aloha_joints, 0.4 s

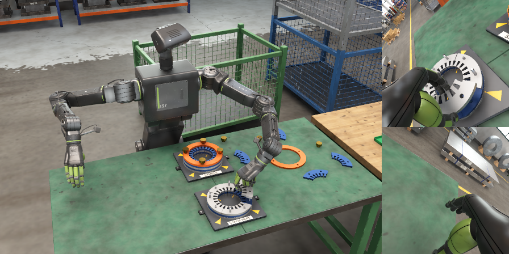R joints 112 114 -108 124 70 -62 23, 334 -484 169, 0 1 -100, 99 -17 0, 96, tips 15 -12 123, 21 106 124, 4 106 125, -13 107 122, -28 104 102. L joints 75 36 -80 62 115 -71 -73, 559 183 92, 0 0 -100, -1 100 0, 43, tips 16 -15 124, 24 -73 126, 7 -73 125, -10 -43 56, -22 -42 51. Torso joints 444. Base. Camera 1718 -463 1217, -80 28 -53, 33 94 -1
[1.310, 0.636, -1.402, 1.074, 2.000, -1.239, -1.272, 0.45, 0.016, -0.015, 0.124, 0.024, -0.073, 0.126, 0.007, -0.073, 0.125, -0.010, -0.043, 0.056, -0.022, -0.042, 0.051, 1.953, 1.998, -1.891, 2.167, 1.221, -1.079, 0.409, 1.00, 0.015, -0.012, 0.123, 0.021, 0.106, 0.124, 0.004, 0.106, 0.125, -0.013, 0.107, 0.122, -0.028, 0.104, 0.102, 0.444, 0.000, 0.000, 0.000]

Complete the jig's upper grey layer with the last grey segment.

[1.300, 0.628, -1.400, 1.058, 2.002, -1.243, -1.281, 0.30, 0.018, -0.040, 0.119, 0.023, -0.060, 0.123, 0.006, -0.061, 0.121, -0.011, -0.043, 0.056, -0.021, -0.041, 0.051, 1.953, 1.998, -1.891, 2.167, 1.221, -1.078, 0.409, 1.00, 0.015, -0.012, 0.123, 0.021, 0.106, 0.124, 0.004, 0.106, 0.125, -0.013, 0.107, 0.122, -0.028, 0.104, 0.102, 0.444, 0.000, 0.000, 0.000]
